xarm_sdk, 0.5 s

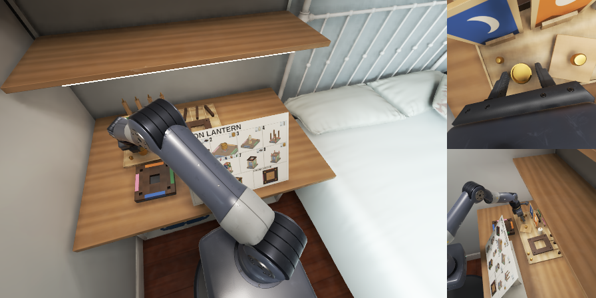R 624 357 41, 34 1 -94, 0 -100 0, 58. Base. Camera 13 134 735, 58 -17 -80, -28 -96 0
arm.set_servo_cartesian([624.2, 357.2, 40.8, -179.7, -19.9, 0.0])
arm.set_gripper_position(445)
base.move(0.0, 0.0, 0.0)

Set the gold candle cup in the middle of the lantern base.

arm.set_servo_cartesian([624.4, 358.0, 40.7, -179.6, -20.0, 0.1])
arm.set_gripper_position(145)
